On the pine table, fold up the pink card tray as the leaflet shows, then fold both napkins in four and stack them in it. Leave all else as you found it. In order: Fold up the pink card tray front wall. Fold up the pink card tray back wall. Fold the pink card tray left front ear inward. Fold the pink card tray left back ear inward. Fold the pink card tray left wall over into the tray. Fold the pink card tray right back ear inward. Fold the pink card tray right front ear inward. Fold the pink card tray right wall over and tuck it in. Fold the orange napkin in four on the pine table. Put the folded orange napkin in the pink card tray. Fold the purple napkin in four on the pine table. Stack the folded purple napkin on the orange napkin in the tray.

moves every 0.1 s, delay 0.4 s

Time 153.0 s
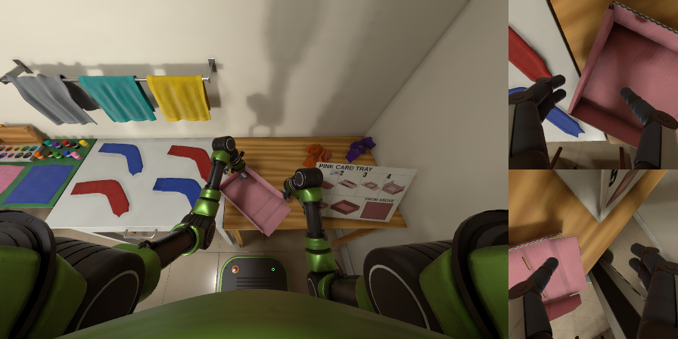C557 R548688324523595478568468433105t500439646i512561647m488561646e555657243 L474695366482598508591520463084t500551645i512450646m488450647e452649283 E500557

L509499491499482496500t500510500i500490500m500489500
L509502491499483495500t500503500i500496500m500496500
L509504491500484495500t500511500i500489500m500489500
L509505492500484495500t500504500i500496500m500496500
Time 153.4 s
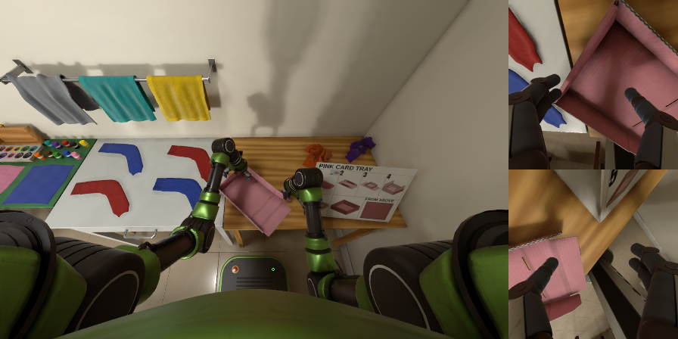C557 R548688324523595478568468433105t500439646i512561647m488561646e555657243 L477694363485599503597515481096t500557645i512444647m488444647e451650281 E500557

L509506492501484496500t500510500i500490500m500491500
L508505492501485496500t500506500i500494500m500494500
L506504493500489497500
hold
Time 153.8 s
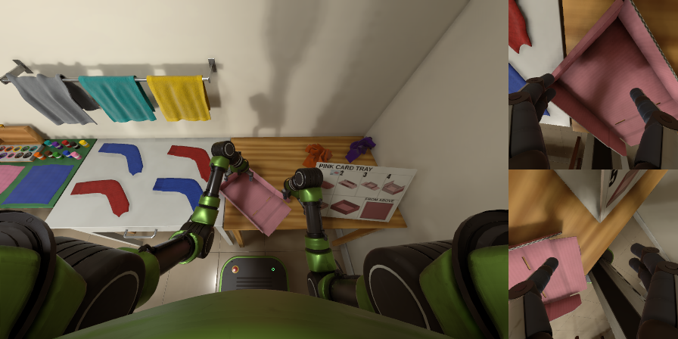C557 R548688324523595478568468433105t500439646i512561647m488561646e555657243 L480694360491600500600509502118t500568646i512433647m488433647e450652276 E500557

hold
hold
hold
hold
